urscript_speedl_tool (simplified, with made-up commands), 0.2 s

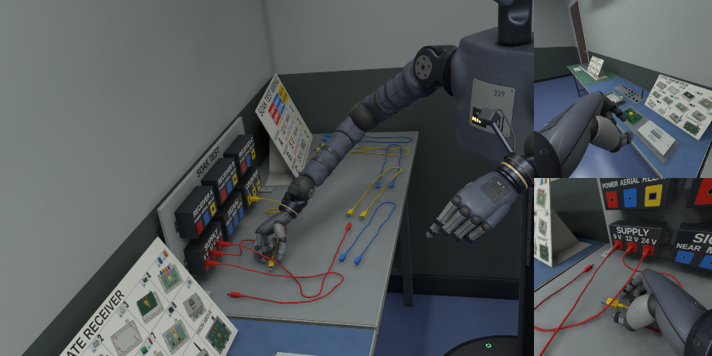R -130 939 1456, -4 74 -67, -100 0 5, 14, tips 16 27 124, 15 67 126, 6 44 74, -10 40 66, -21 39 60. L 207 570 908, -61 75 27, 59 21 78, 11, tips 15 -29 124, 15 -65 126, 6 -43 74, -10 -41 66, -22 -39 60. Base. Camera 953, -6 43 90, 99 15 0

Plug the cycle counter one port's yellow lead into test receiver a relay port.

right: speedl(in_tool([0.020, 0.001, 0.028, 0.00, 0.00, 0.00]), a=5)
right: rq_move(218)
right: set_thumb([0.000, 0.000, 0.000])
right: set_index([0.000, 0.000, 0.000])
right: set_middle([0.000, 0.000, 0.000])
right: set_ring([0.000, 0.000, 0.000])
right: set_little([0.000, 0.000, 0.000])
left: speedl(in_tool([0.000, 0.000, 0.000, 0.00, 0.00, 0.00]), a=5)
left: rq_move(226)
left: set_thumb([0.000, 0.000, 0.000])
left: set_index([0.000, 0.000, 0.000])
left: set_middle([0.000, 0.000, 0.000])
left: set_ring([0.000, 0.000, 0.000])
left: set_little([0.000, 0.000, 0.000])
set_base([0.000, 0.000, 0.00])
